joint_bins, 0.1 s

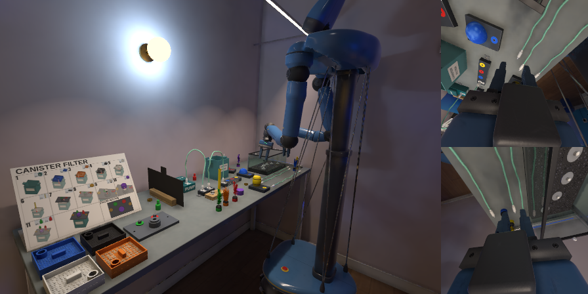R joints 3 -23 122 -12 -94 -93, 311 -278 944, 8 -22 -97, 100 -3 9, 24. L joints -42 0 105 -12 -109 -37, 360 21 961, 8 19 -98, -97 -23 -12, 36. Torso joints 830. Base. Camera -373 1387 1294, 63 -76 -17, -76 -64 3

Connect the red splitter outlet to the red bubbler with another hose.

124 127 119 115 139 132 66 126 126 118 119 131 125 98 128 128 128 128
